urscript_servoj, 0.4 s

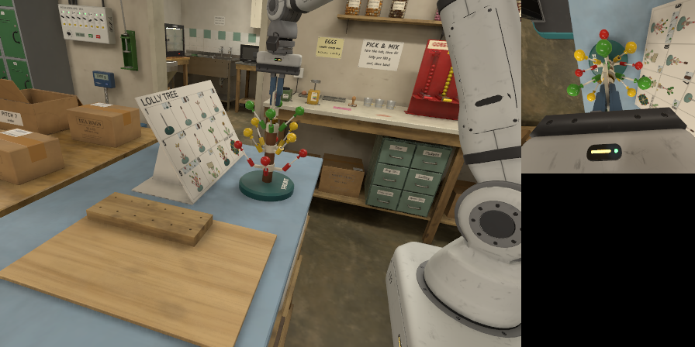R joints 36 23 86 0 71 48, 506 -326 268, 0 -1 -100, 100 10 0, 4. Torso joints 527. Base. Camera 322 466 421, 23 -88 -42, -95 -29 8
servoj([0.6295, 0.3950, 1.4950, -0.0046, 1.2475, 0.8442])
rq_move(245)
set_torso([0.527])
set_base([0.000, 0.000, 0.0000])

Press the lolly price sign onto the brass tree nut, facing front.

servoj([0.6323, 0.4045, 1.5221, -0.0043, 1.2113, 0.8414])
rq_move(255)
